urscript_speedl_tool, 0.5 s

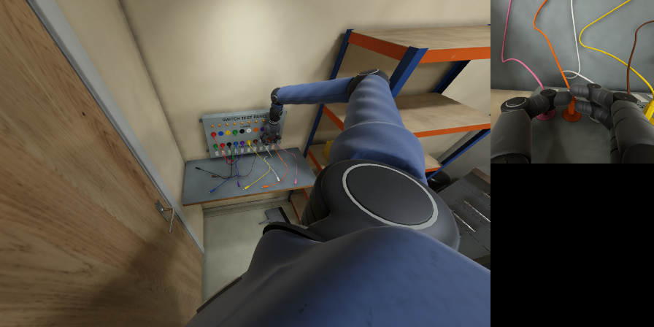R 175 760 918, -4 100 6, -98 -2 -19, 0, tips 0 -12 158, 15 5 159, -15 14 162. Base. Head -44 46. Camera 914, 0 73 69, 100 0 0

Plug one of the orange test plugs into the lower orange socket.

speedl(in_tool([-0.020, -0.001, 0.002, 0.00, 0.00, 0.00]), a=5)
rq_move(255)
set_thumb([0.000, 0.000, 0.000])
set_index([0.000, 0.000, 0.000])
set_middle([0.000, 0.000, 0.000])
set_base([0.000, 0.000, 0.000])
set_head([0.00, 0.00])
